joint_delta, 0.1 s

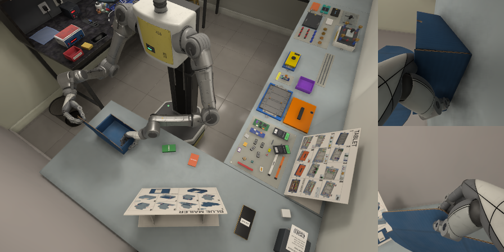R joints 24 20 -10 114 51 -67 53, 656 -95 249, 0 85 -53, 100 2 2, 0, tips 18 47 133, 24 61 133, 8 59 135, -11 59 130. L joints 17 34 -47 108 27 -33 -45, 604 93 21, 71 -5 -70, -2 100 -10, 4, tips 17 -41 132, 25 -61 133, 7 -62 135, -12 -64 131. Torso joints 810. Base. Camera 753 657 1092, -40 -28 -87, -57 82 0

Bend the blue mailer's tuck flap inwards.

R478493497514480549455500t501523489i499493497m498486493r500497499 L480481504471461539477496t502476490i498511495m499509496r500505498 T499 B500500500
